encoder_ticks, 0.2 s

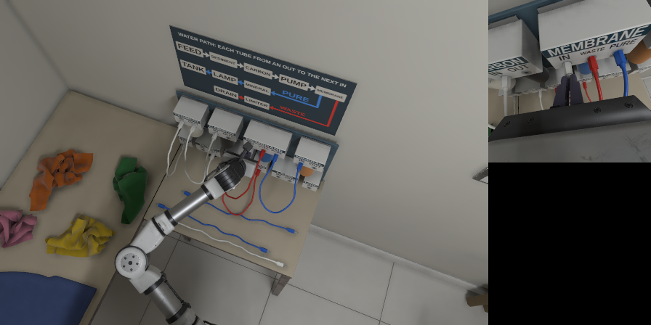R joints -63 109 79 101 96 60 -39, 872 54 273, 71 -10 -70, -13 -99 0, 4. Torso joints 547. Base. Camera 301 -85 1535, 39 10 -91, 24 -97 -1
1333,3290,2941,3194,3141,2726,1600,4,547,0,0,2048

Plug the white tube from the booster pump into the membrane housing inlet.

1333,3288,2942,3195,3146,2721,1598,19,546,0,0,2048
